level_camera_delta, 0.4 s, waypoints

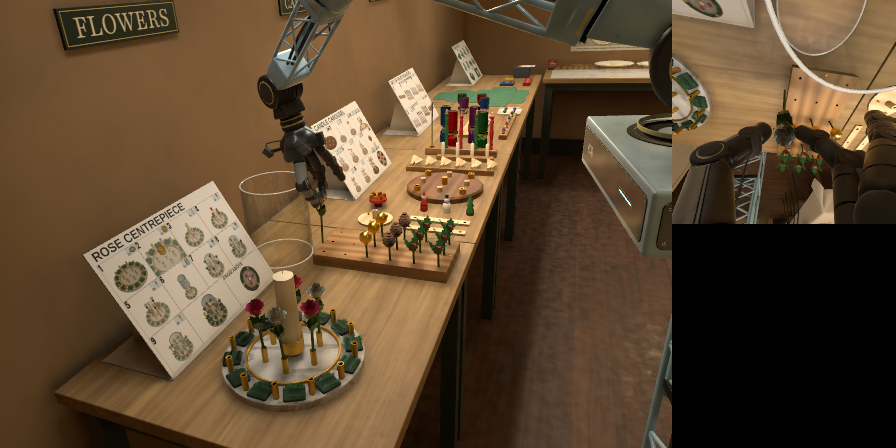R -80 473 1244, 24 97 -7, 30 -1 95, 30, tips 0 -29 175, 30 109 169, 0 24 177, -30 109 169. Camera 692, -3 41 91, 100 7 0

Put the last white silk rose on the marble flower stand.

R456487355499522499485t500502499i500500500m500497499r500500500
